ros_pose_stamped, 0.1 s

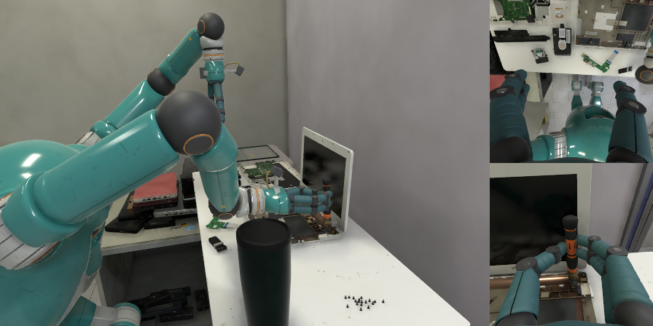R 693 -103 98, 100 -5 -6, -5 -100 1, 9, tips 0 -13 145, 12 13 146, -12 13 146. L 493 178 272, 0 0 -100, 0 -100 0, 126, tips 0 75 145, 12 -74 147, -12 -74 147. Camera 392 -761 411, 17 94 -30, 98 -20 -6
right_pose: {position: {x: 0.6934, y: -0.1032, z: 0.0979}, orientation: {x: 0.727, y: -0.015, z: 0.686, w: 0.020}}
right_gripper: {position: 0.0090}
right_thumb: {thumb_x: 0.0000, thumb_y: -0.0130, thumb_z: 0.1450}
right_index: {index_x: 0.0115, index_y: 0.0133, index_z: 0.1459}
right_middle: {middle_x: -0.0115, middle_y: 0.0128, middle_z: 0.1464}
left_pose: {position: {x: 0.4927, y: 0.1776, z: 0.2723}, orientation: {x: 1.000, y: 0.001, z: 0.000, w: 0.000}}
left_gripper: {position: 0.1261}
left_thumb: {thumb_x: 0.0000, thumb_y: 0.0751, thumb_z: 0.1454}
left_index: {index_x: 0.0115, index_y: -0.0741, index_z: 0.1465}
left_middle: {middle_x: -0.0115, middle_y: -0.0741, middle_z: 0.1465}

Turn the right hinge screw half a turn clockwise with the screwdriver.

right_pose: {position: {x: 0.6937, y: -0.1022, z: 0.0938}, orientation: {x: 0.729, y: -0.041, z: 0.682, w: 0.047}}
right_gripper: {position: 0.0000}
right_thumb: {thumb_x: 0.0000, thumb_y: 0.0111, thumb_z: 0.1319}
right_index: {index_x: 0.0115, index_y: -0.0065, index_z: 0.1361}
right_middle: {middle_x: -0.0115, middle_y: -0.0074, middle_z: 0.1368}
left_pose: {position: {x: 0.4933, y: 0.1776, z: 0.2720}, orientation: {x: 1.000, y: 0.001, z: 0.000, w: 0.000}}
